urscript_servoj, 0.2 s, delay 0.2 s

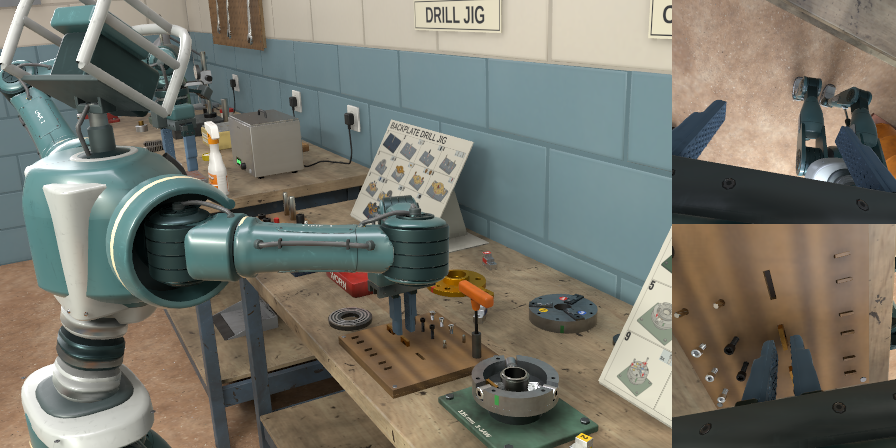R joints 87 44 -97 104 -94 82 -20, 450 -187 52, 0 -1 -100, -98 18 0, 15. L joints 16 123 14 127 -46 93 -143, 269 318 312, 0 0 -100, 0 -100 0, 110. Torso joints 394. Base. Camera -267 -1118 628, 51 80 -31, 83 -55 -7
servoj([1.5234, 0.7761, -1.6976, 1.8148, -1.6425, 1.4306, -0.3430]) # right
rq_move(221) # right
servoj([0.2733, 2.1397, 0.2411, 2.2080, -0.8100, 1.6268, -2.4891]) # left
rq_move(0) # left
set_torso([0.394])
set_base([0.000, 0.000, 0.0000])

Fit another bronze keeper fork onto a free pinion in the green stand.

servoj([1.5098, 0.7820, -1.6999, 1.8145, -1.6538, 1.4105, -0.3469]) # right
set_base([0.000, 0.000, -0.0001])
